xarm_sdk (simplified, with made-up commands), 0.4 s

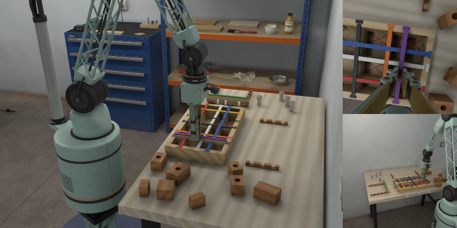R 244 -429 912, 1 1 -100, -90 -43 -1, 11. Base. Camera -787 -1360 1682, 62 65 -44, 71 -71 -4
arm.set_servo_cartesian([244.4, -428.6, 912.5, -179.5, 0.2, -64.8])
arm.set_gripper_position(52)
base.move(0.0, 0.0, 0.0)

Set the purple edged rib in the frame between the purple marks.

arm.set_servo_cartesian([244.5, -428.8, 900.1, -179.5, 0.1, -64.8])
arm.set_gripper_position(1)
base.move(0.0, 0.1, 0.0)
